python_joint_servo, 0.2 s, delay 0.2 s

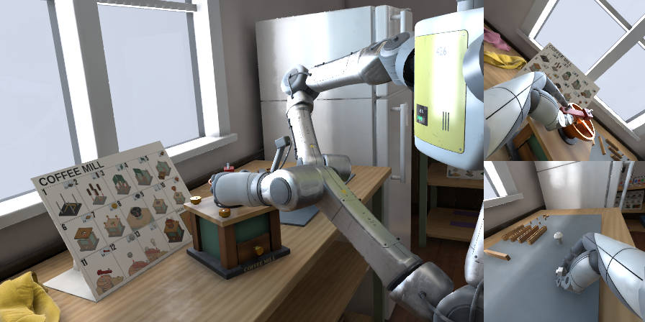R joints 57 69 -110 130 -150 107 43, 347 -465 26, 60 -30 -75, -44 -90 1, 9, tips 15 31 134, 18 66 135, 7 48 73, -11 43 65. L joints 14 13 -37 124 17 -46 86, 546 -78 215, 5 -97 -24, -100 -5 0, 9, tips 16 -33 135, 17 -68 136, 7 -47 80, -11 -43 71. Torso joints 751. Base. Camera 514 845 473, 0 -97 -23, -100 2 -8
right.servo_j([1.003, 1.197, -1.921, 2.269, -2.612, 1.874, 0.756])
right.gripper.move(0.009)
right.move_thumb(0.015, 0.031, 0.134)
right.move_index(0.018, 0.066, 0.135)
right.move_middle(0.007, 0.048, 0.073)
right.move_ring(-0.011, 0.043, 0.065)
left.servo_j([0.250, 0.226, -0.654, 2.167, 0.305, -0.803, 1.504])
left.gripper.move(0.009)
left.move_thumb(0.016, -0.033, 0.135)
left.move_index(0.017, -0.068, 0.136)
left.move_middle(0.007, -0.047, 0.080)
left.move_ring(-0.011, -0.043, 0.071)
torso.move(0.751)
base.move(0.000, 0.000, 0.000)

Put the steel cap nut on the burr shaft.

right.servo_j([1.035, 1.233, -1.908, 2.272, -2.544, 1.819, 0.691])
right.gripper.move(0.000)
right.move_thumb(0.017, 0.052, 0.127)
right.move_index(0.020, 0.047, 0.128)
right.move_middle(0.007, 0.048, 0.068)
right.move_ring(-0.011, 0.045, 0.061)
left.gripper.move(0.008)
